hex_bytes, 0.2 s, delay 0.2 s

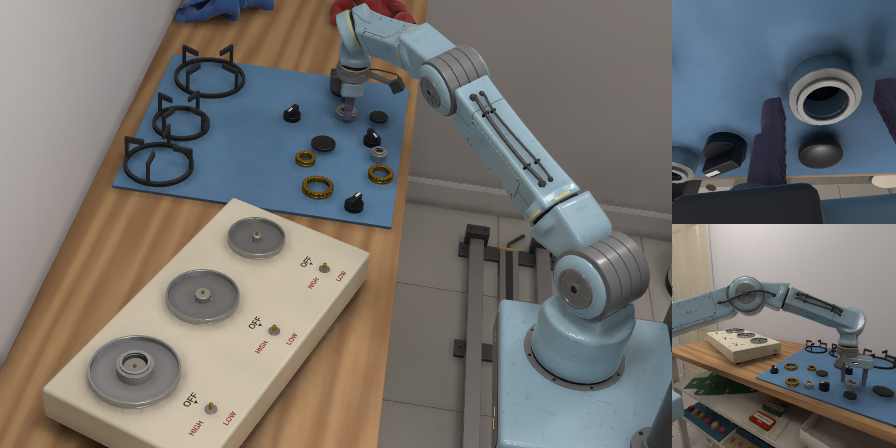R 138 1216 1817, -1 100 1, -6 -1 100, 53. Base. Camera 1252, 6 64 77, 100 -9 0

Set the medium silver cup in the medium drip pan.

7FC81D81480080080058A800800800
